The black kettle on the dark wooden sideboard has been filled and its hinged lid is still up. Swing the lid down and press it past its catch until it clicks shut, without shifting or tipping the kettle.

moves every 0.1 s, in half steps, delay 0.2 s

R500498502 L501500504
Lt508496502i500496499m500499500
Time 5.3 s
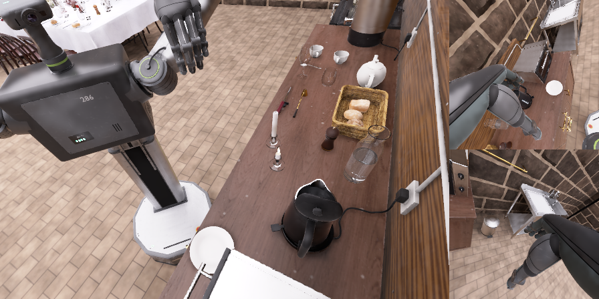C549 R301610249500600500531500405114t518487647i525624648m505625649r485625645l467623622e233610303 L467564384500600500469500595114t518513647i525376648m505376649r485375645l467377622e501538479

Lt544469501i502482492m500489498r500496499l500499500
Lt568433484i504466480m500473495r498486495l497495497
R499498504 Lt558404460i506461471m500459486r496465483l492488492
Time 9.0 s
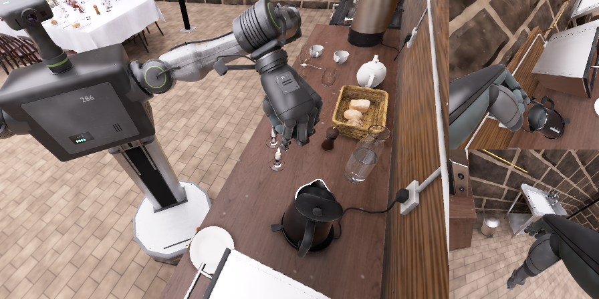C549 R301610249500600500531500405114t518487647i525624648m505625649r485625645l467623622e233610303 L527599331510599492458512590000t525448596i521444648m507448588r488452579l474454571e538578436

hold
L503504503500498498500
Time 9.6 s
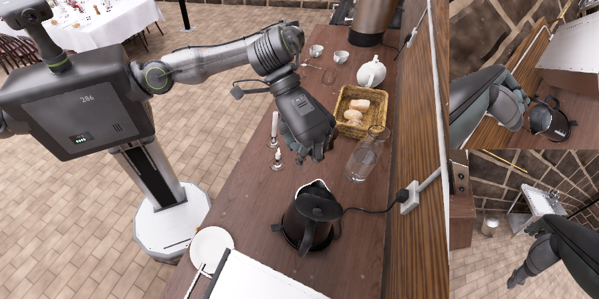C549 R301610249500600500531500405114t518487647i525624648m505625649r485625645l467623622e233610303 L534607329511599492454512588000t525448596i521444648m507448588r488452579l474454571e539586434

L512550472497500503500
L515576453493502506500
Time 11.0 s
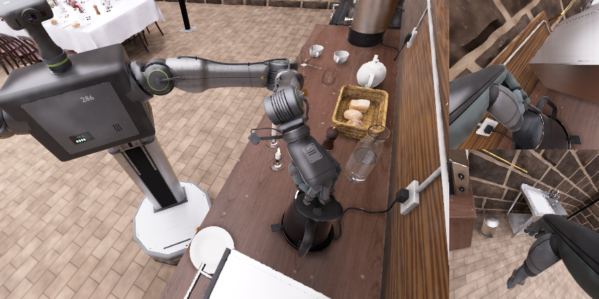C549 R301610249500600500531500405114t518487647i525624648m505625649r485625645l467623622e233610303 L541635320508598484453518587000t525448596i521444648m507448588r488452579l474454571e539609435

L522546564510496498500
L518556555
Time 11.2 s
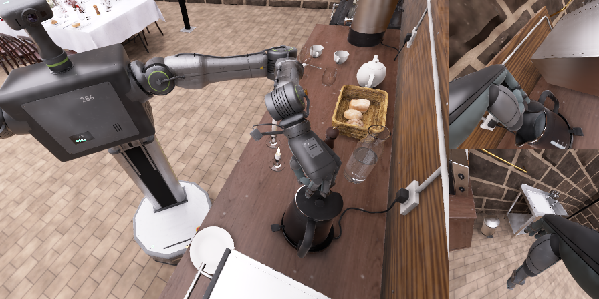C549 R301610249500600500531500405114t518487647i525624648m505625649r485625645l467623622e233610303 L543636324509599486452517586000t525448596i521444648m507448588r488452579l474454571e539604438

L516562546504500501500
L510560532500500502500
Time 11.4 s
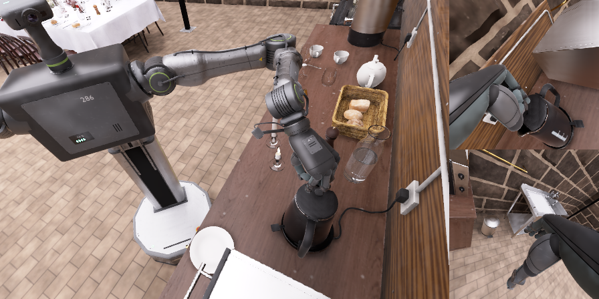C549 R301610249500600500531500405114t518487647i525624648m505625649r485625645l467623622e233610303 L544639329510599489451515586000t525448596i521444648m507448588r488452579l474454571e538598444

L507556521499500502500
L503548514
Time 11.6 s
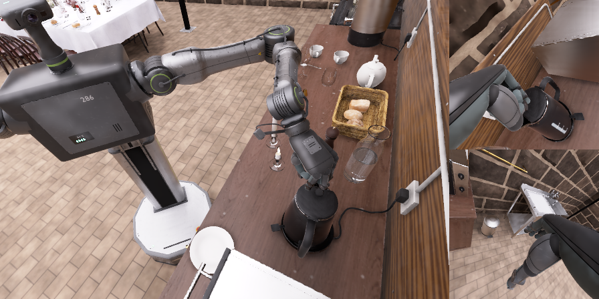C549 R301610249500600500531500405114t518487647i525624648m505625649r485625645l467623622e233610303 L546644333510599490451514586000t525448596i521444648m507448588r488452579l474454571e537594447

L500542508
L499538504498500500500
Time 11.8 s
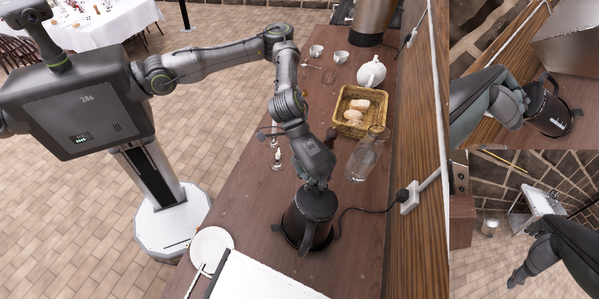C549 R301610249500600500531500405114t518487647i525624648m505625649r485625645l467623622e233610303 L547650335509599490451513586000t525448596i521444648m507448588r488452579l474454571e537596449

L499536504i499499500
L499536504
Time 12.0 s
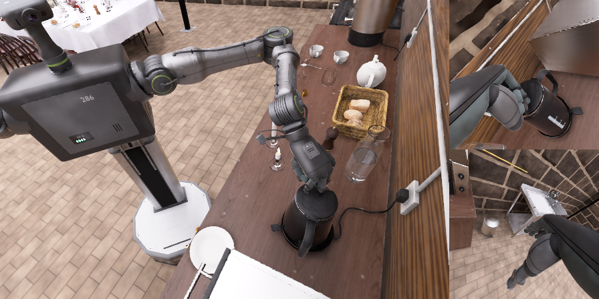C549 R301610249500600500531500405114t518487647i525624648m505625649r485625645l467623622e233610303 L547652335509599489451514586000t525448596i521444648m507448588r488452579l474454571e537598450

Li499497501
Li500499501
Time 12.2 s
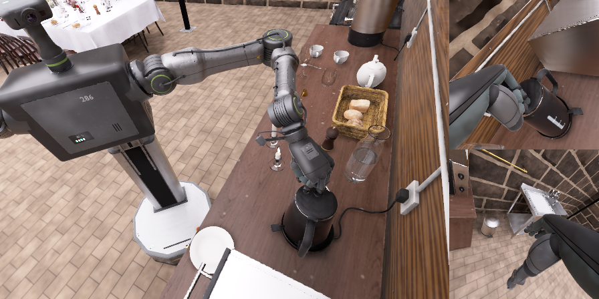C549 R300610249500600500531500405114t518487647i525624648m505625649r485625645l467623622e233610303 L546653335510599488451515586000t525448596i521445648m507448588r488452579l474454571e537600450

Li499497501
Li499496501
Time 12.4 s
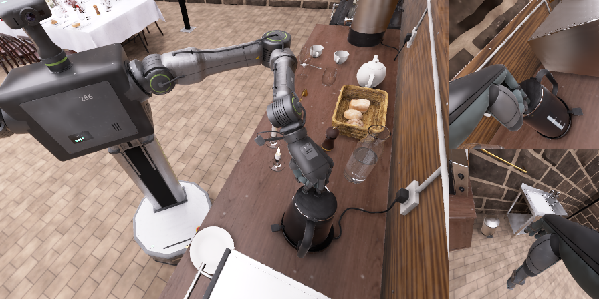C549 R300610249500600500531500405114t518487647i525624648m505625649r485625645l467623622e233610303 L546653335510599488452516586000t525448596i521445647m507448588r488452579l474454571e537601450

Li499497501
L504528509505500503500
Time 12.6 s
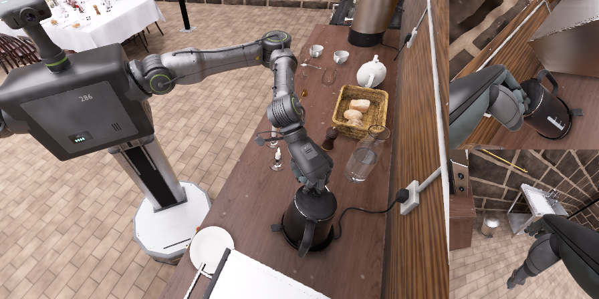C549 R300610249500600500531500405114t518487647i525624648m505625649r485625645l467623622e233610302 L546653334510599487452516586000t525448596i521445647m507448588r488452579l474454571e537601450

L504506507i500498501
L505478505507500504500i499495502
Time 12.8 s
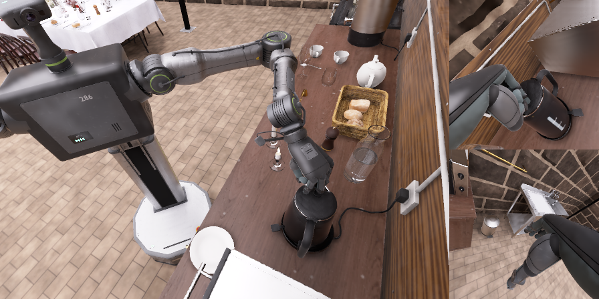C549 R300610249500600500531500405114t518487647i525624648m505625649r485625645l467623622e233610302 L546653334510599487452516586000t525448596i521445647m507448588r488452579l474454571e537601450

L502446501509500502500
L496412499508500500500
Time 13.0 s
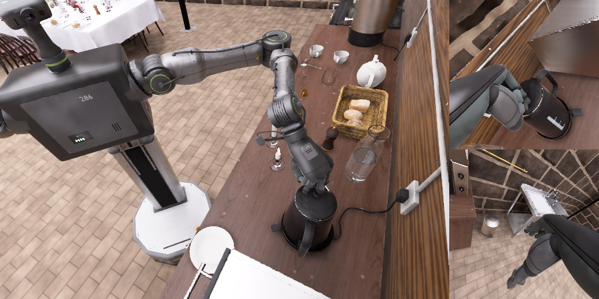C549 R300610249500600500531500405114t518487647i525624648m505625649r485625645l467623622e233610302 L546653335510599488452515586000t525448596i521445648m507448588r488452579l474454571e537601450

L483386496507500496500i500499500
L472374495i500501500
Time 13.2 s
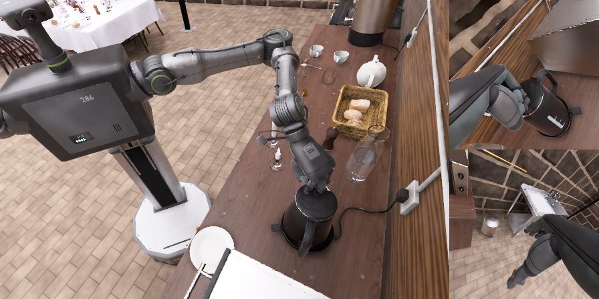C549 R301610249500600500531500405114t518487647i525624648m505625649r485625645l467623622e233610302 L547652335508599490451513586000t525448596i520443648m507448588r488452579l474454571e537597449

L465374490501502498500
L462378487
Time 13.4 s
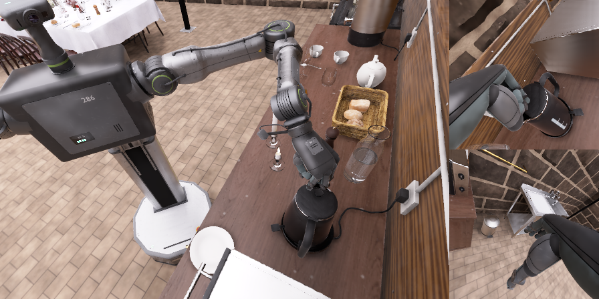C549 R301610249500600500531500405114t518487647i525624648m505625649r485625645l467623622e233610302 L547644334509599492451511587000t525448596i520443648m507448588r488452579l474454571e537589448

L459386485496504501500
L459398485494506501500
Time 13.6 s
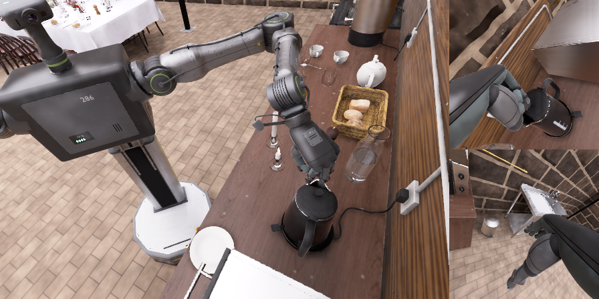C549 R300610249500600500531500405114t518487647i525624648m505625649r485625645l467623622e233610303 L543631333510599493452511587000t525448596i521444648m507448588r488452579l474454571e536580445

L469426491
L481456499
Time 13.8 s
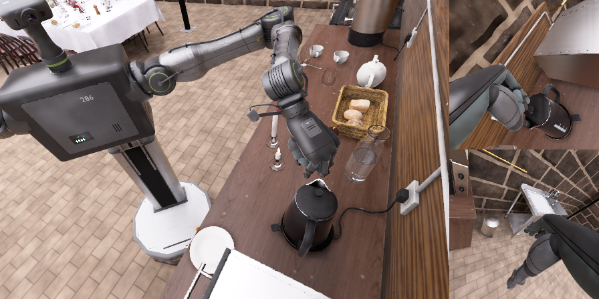C549 R301610249500600500531500405114t518487647i525624648m505625649r485625645l467623622e233610303 L541625331510599493452511587000t525448596i521443648m507448588r488452579l474454571e536580444

hold
hold
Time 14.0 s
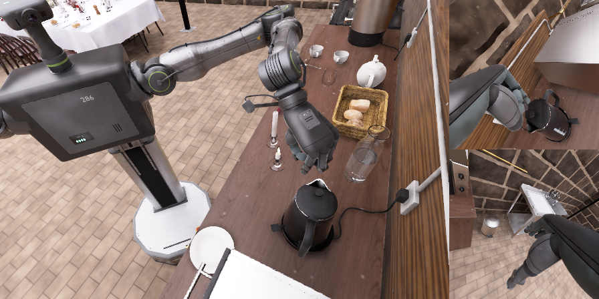C549 R301610249500600500531500405114t518487647i525624648m505625649r485625645l467623622e233610303 L538618330509599491454513588000t525448596i521443648m507448588r488452579l474454571e536578443

hold
hold
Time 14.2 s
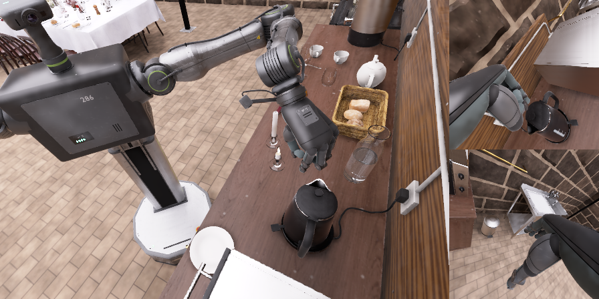C549 R301610249500600500531500405114t518487647i525624648m505625649r485625645l467623622e233610303 L537615330509599490454513588000t525448596i521443648m507448588r488452579l474454571e536577443

hold
hold
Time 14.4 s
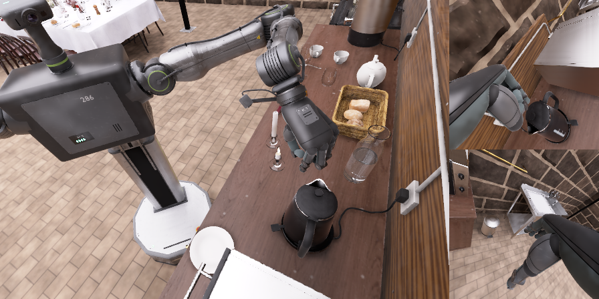C549 R301610249500600500531500405114t518487647i525624648m505625649r485625645l467623622e233610303 L537615330509599490454513588000t525448596i521443648m507448588r488452579l474454571e536577443

L498498509
hold
hold
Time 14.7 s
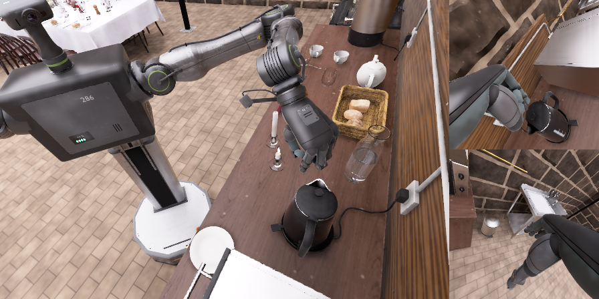C549 R301610249500600500531500405114t518487647i525624648m505625649r485625645l467623622e233610303 L537615330509599490454513588000t525448596i521443648m507448588r488452579l474454571e536577443

hold
hold
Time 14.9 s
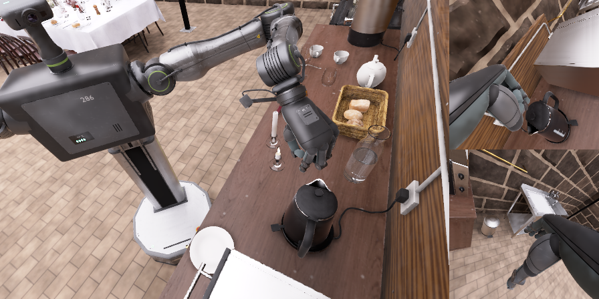C549 R301610249500600500531500405114t518487647i525624648m505625649r485625645l467623622e233610303 L537615330509599490454513588000t525448596i521443648m507448588r488452579l474454571e536575443

hold
hold
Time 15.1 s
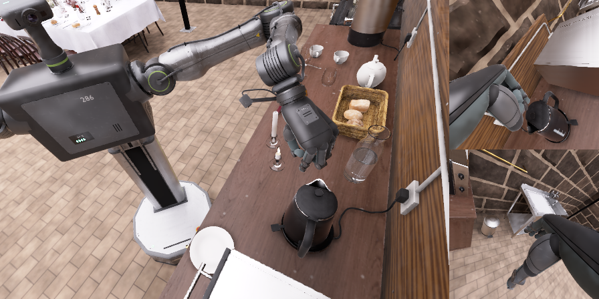C549 R301610249500600500531500405114t518487647i525624648m505625649r485625645l467623622e233610303 L537615330509599490454513588000t525448596i521443648m507448588r488452579l474454571e536575443

hold
hold
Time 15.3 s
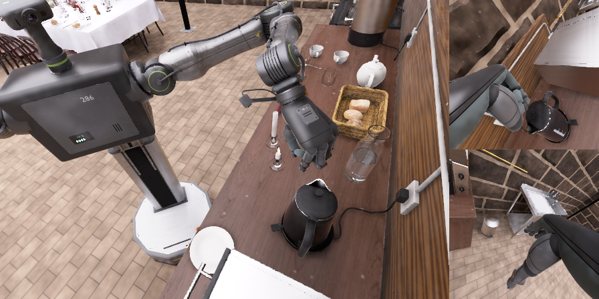C549 R301610249500600500531500405114t518487647i525624648m505625649r485625645l467623622e233610303 L537615330509599490454513588000t525448596i521443648m507448588r488452579l474454571e536575443

hold
hold
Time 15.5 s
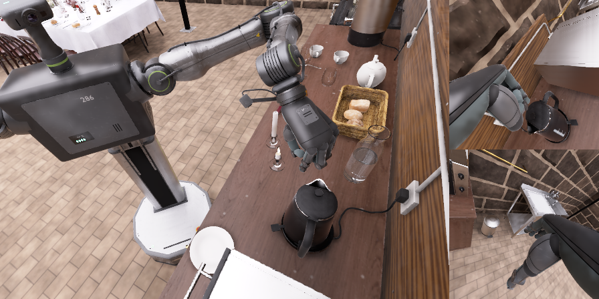C549 R301610249500600500531500405114t518487647i525624648m505625649r485625645l467623622e233610303 L537615330509599490454513588000t525448596i521443648m507448588r488452579l474454571e536575443

hold
hold
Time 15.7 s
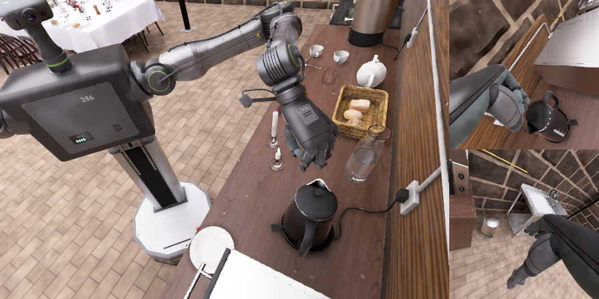C549 R301610249500600500531500405114t518487647i525624648m505625649r485625645l467623622e233610303 L537615330509599490454513588000t525448596i521443648m507448588r488452579l474454571e536575443

done
